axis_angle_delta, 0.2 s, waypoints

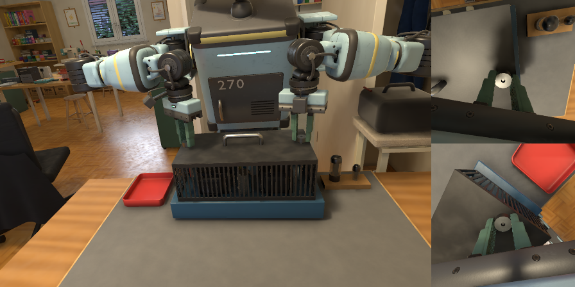R 409 -165 388, 0 0 -100, -65 -76 0, 26. L 411 147 388, 0 0 -100, 36 93 0, 24. Base. Camera 1102 21 691, -90 -14 -41, -11 99 -9

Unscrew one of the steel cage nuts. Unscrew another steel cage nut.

right position: 0.0 0.0 0.0; rotation: 0.00 0.00 1.00 29.0; gripper: 0.0
left position: 0.1 0.0 0.0; rotation: 0.00 0.00 1.00 29.0; gripper: 0.0
base: 0.0 0.0 0.0
